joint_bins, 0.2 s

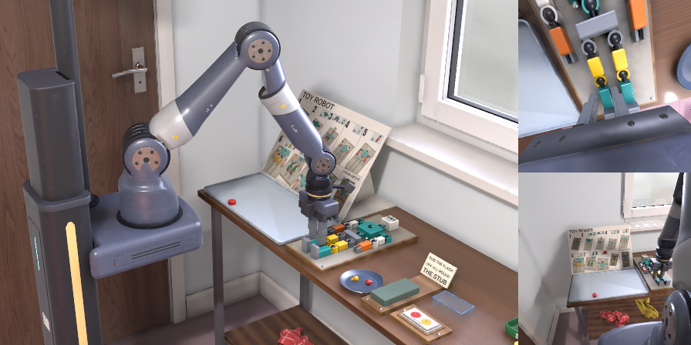R joints 23 53 94 0 33 -23, 456 -167 42, 0 0 -100, 1 -100 0, 27. Torso joints 463. Base. Camera -629 -1614 1032, 48 77 -41, 85 -53 0

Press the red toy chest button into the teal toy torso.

121 115 136 128 133 135 63 128 128 128 128
